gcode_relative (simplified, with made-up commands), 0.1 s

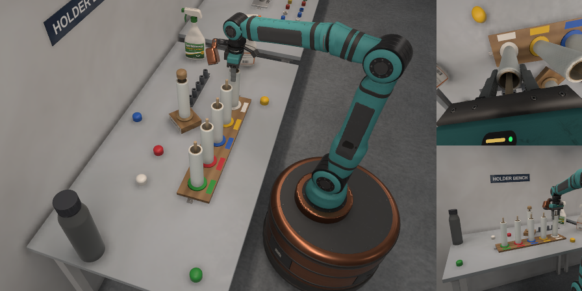R 541 -182 182, 0 0 -100, 1 100 0, 45. Base. Camera 304 1065 1145, 16 -65 -74, -97 -25 1

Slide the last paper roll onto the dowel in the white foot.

G91 G1 X0.1 Y-0.7 Z-0.6 A-0.4 B0.0 C0.0 S70.8
